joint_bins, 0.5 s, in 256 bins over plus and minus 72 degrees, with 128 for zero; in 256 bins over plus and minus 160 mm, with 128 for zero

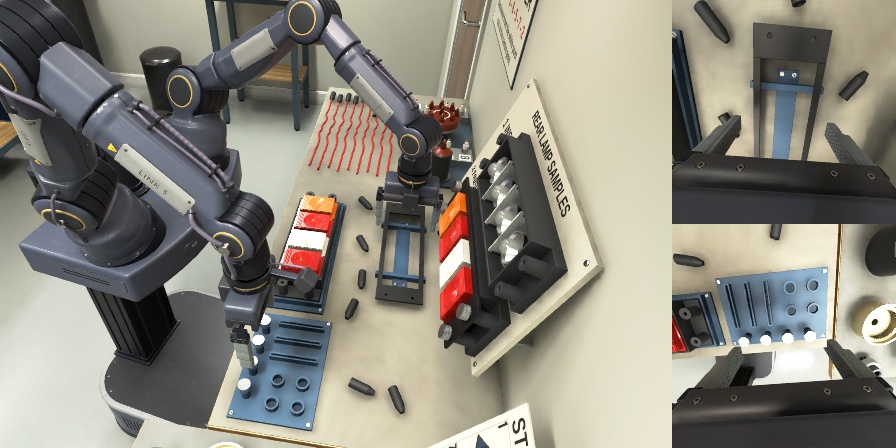R joints -11 23 -22 106 -15 50 -9, 432 -283 133, 0 0 -100, 16 -99 0, 110. L joints -9 57 -2 68 -21 60 -61, 593 130 62, -1 0 -100, 99 16 -1, 110. Torso joints 524. Base. Camera 681 -679 773, -22 71 -67, 95 31 2

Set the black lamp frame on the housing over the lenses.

128 128 128 128 128 128 128 254 128 130 128 128 128 126 128 255 128 128 128 128
